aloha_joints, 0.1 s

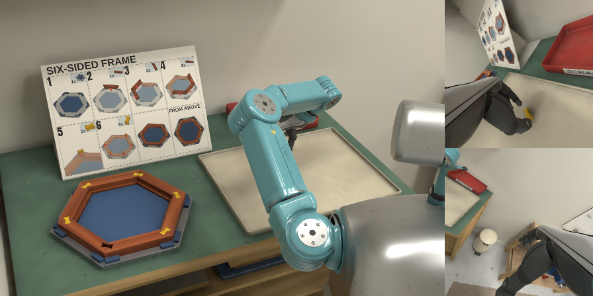R joints 165 68 -79 110 109 -115 47, 371 -333 300, 0 0 -100, 100 0 0, 96, tips 15 -12 123, 21 106 124, 4 106 125. L joints 135 22 -119 82 94 -105 137, 602 235 41, 0 0 -100, -6 -100 0, 20, tips 15 -22 124, 15 -71 125, 6 -43 74. Torso joints 143. Base. Camera -648 448 891, 83 -4 -56, -3 -100 3
[2.354, 0.380, -2.071, 1.432, 1.634, -1.838, 2.387, 0.20, 0.015, -0.022, 0.124, 0.015, -0.071, 0.125, 0.006, -0.043, 0.074, 2.887, 1.190, -1.384, 1.917, 1.908, -2.014, 0.817, 1.00, 0.015, -0.012, 0.123, 0.021, 0.106, 0.124, 0.004, 0.106, 0.125, 0.143, 0.000, 0.000, 0.000]

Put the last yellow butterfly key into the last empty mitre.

[2.349, 0.380, -2.072, 1.435, 1.631, -1.834, 2.391, 0.20, 0.015, -0.022, 0.124, 0.015, -0.070, 0.125, 0.006, -0.044, 0.073, 2.886, 1.190, -1.384, 1.917, 1.908, -2.014, 0.816, 1.00, 0.015, -0.012, 0.123, 0.021, 0.106, 0.124, 0.004, 0.106, 0.125, 0.143, 0.000, 0.000, 0.000]
